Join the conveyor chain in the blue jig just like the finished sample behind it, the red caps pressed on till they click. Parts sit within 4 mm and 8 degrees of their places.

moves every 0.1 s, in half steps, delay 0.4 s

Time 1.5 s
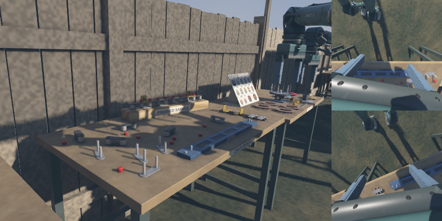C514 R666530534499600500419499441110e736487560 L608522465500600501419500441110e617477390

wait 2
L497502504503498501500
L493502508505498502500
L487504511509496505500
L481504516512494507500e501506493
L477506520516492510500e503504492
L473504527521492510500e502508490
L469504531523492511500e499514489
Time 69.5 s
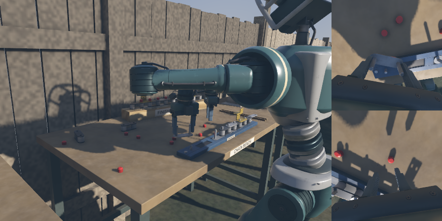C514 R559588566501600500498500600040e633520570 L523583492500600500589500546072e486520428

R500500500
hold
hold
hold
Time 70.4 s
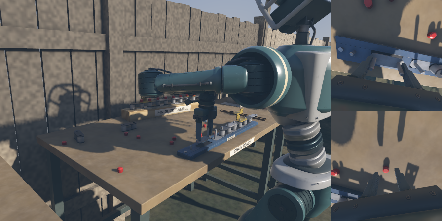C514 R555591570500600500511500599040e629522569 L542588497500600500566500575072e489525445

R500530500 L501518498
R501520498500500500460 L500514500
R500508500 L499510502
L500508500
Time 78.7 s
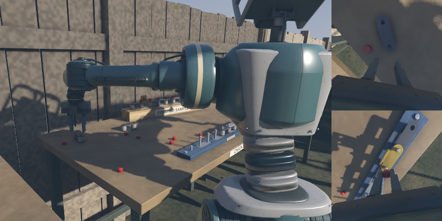C514 R601578561500600500600500507018e649517503 L401587491501600500600499508040e441519432

hold
hold
R498508500 L500510500
R498516498502500502500 L500522500
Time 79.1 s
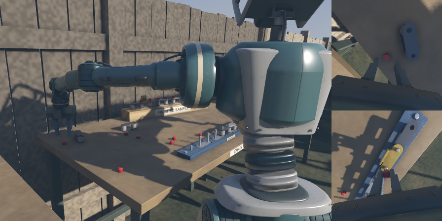C514 R601578561500600500600500506018e649517503 L391591492501600500600499507040e442521440

R498522498 L500534500
R498522500 L500538500
R498520500 L502530500
R498520500 L500520500500500500460
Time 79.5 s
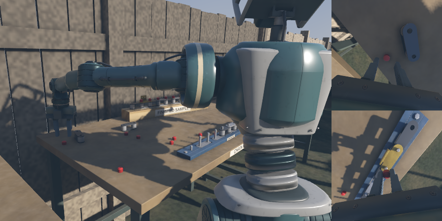C514 R601579561500600500600500506018e649518503 L391592492500600500600500507040e443522440

R500518500 L500510500
R500516500
hold
R500502500
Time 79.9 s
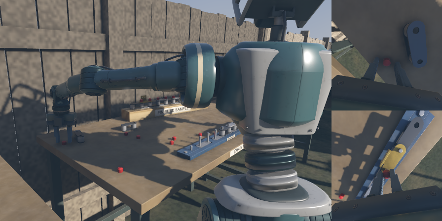C514 R600583561499600501600501506018e649520503 L391599492500600500600500506040e443524442

hold
hold
hold
hold
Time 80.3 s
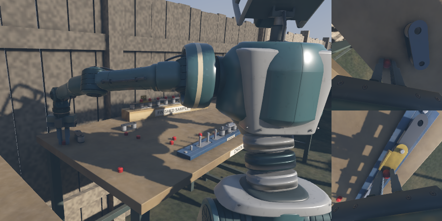C514 R600586561499600501600501506018e649521503 L391600492500600500600500506018e444525443

R500502500500500500510
R500502500500500500507
hold
hold
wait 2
